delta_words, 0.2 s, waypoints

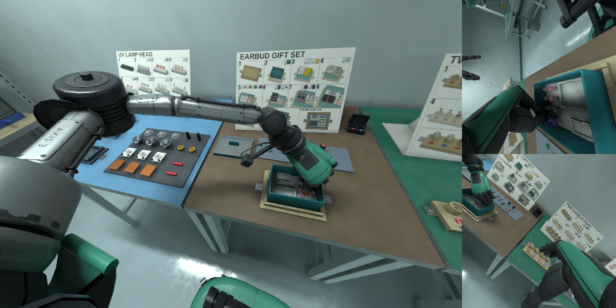R 472 192 -40, 0 100 0, 15 0 99, 96, tips 15 -12 123, 21 106 124, 4 106 125, -13 107 122, -28 104 102. L 202 368 250, 48 81 34, -46 -10 88, 0, tips 12 -43 124, 16 -53 126, 6 -44 68, -10 -41 61, -21 -40 55. Base. Camera 427, -5 72 69, 100 7 0

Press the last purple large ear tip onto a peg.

R away 1t500500500i500500500m500500500r500500500l500500500 L left 1 up 10 tipnear 1 ccw 2 tipleft 1 open 1t502499499i500502499m500500504r500500502l500501502
